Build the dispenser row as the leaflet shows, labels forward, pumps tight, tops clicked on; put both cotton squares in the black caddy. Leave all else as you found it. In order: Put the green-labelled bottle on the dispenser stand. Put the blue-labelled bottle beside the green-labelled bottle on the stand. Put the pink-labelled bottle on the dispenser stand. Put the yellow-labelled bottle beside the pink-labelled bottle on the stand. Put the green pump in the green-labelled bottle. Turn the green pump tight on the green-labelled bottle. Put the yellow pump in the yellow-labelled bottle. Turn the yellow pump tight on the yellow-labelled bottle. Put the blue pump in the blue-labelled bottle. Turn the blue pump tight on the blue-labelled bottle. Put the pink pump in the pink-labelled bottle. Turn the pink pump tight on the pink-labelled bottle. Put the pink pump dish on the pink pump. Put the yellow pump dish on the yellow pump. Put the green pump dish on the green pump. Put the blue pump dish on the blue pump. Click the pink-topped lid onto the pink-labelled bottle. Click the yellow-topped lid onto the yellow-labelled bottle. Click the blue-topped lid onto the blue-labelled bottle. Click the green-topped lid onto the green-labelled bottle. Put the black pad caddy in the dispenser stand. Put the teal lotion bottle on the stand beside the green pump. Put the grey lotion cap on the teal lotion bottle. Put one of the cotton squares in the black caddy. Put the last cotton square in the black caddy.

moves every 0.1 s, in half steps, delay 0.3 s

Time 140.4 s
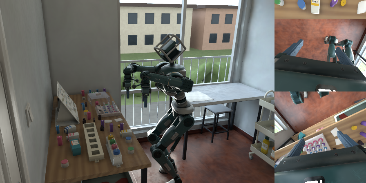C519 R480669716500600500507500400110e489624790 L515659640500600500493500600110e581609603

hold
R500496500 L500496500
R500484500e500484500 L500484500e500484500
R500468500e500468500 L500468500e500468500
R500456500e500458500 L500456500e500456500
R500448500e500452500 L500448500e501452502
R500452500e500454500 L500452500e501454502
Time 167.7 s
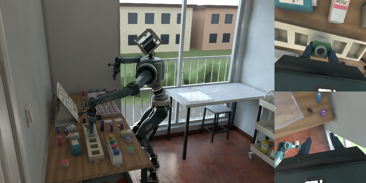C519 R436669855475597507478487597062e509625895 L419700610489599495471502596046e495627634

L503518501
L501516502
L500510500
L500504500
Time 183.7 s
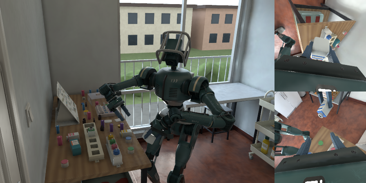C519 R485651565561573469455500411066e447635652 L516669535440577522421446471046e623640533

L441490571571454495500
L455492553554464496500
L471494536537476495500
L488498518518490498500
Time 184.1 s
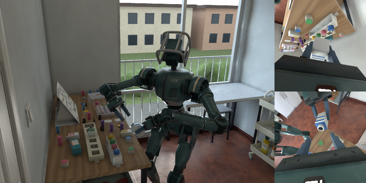C519 R485651565561573469455500411066e447636652 L502666552430563533443478421046e616645534

hold
hold
L500500500500500500500
L500500500
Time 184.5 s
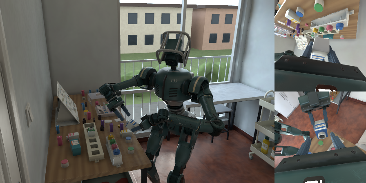C519 R485651565561573469455500411066e447635652 L497665559426557537455500411046e611649535

R502502499
R505504497
R507508493
R513516487
R519522485
R523526485500498500500
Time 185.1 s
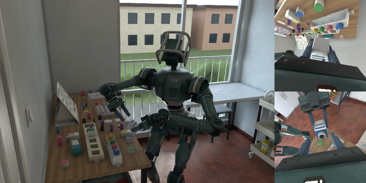C519 R485651564561573469455500411066e447636652 L497665559426557537455500411046e611649535

R525528486
R523528488
R520524490
R515518493
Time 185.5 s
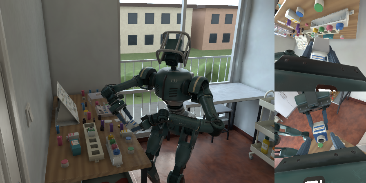C519 R488655562561573470455500411066e448638650 L497665559426557537455500411046e611649535

R509512496
hold
hold
R500500500
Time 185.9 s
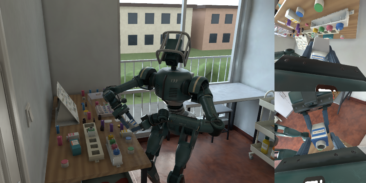C519 R493661559562573470456500410066e450640648 L497665559426557537455500411046e611649535

hold
R500500500500500500464
hold
hold
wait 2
